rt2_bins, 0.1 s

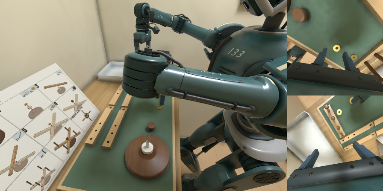R 442 -251 231, -1 0 -100, 32 95 0, 110. L 332 -62 74, 1 0 -100, 40 -92 0, 51. Base. Camera 314 478 474, 15 -81 -57, -99 -16 -2

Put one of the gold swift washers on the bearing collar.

0 128 128 128 128 128 128 0 128 127 127 128 128 128 137 128 128 128
